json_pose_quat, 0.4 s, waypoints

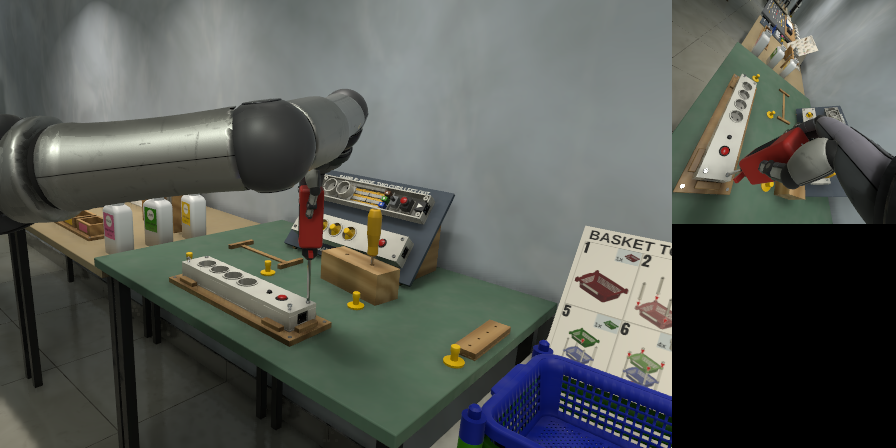R 523 -271 233, -1 4 -100, 68 73 2, 34, tips 19 20 104, 16 68 106, 3 65 105, -11 65 102. Base. Camera -215 -688 433, 87 43 -26, 45 -89 5
{"arm": {"position": [0.523, -0.271, 0.233], "rotation": [0.009, -0.366, -0.930, -0.015], "gripper": 0.034, "thumb": [0.019, 0.020, 0.104], "index": [0.016, 0.068, 0.106], "middle": [0.003, 0.065, 0.105], "ring": [-0.011, 0.065, 0.102]}, "base": [0.000, 0.000, 0.000]}

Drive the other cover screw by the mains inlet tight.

{"arm": {"position": [0.524, -0.272, 0.240], "rotation": [0.006, -0.356, -0.934, -0.015], "gripper": 0.019, "thumb": [0.017, 0.063, 0.081], "index": [0.016, 0.050, 0.104], "middle": [0.004, 0.043, 0.097], "ring": [-0.011, 0.063, 0.102]}}
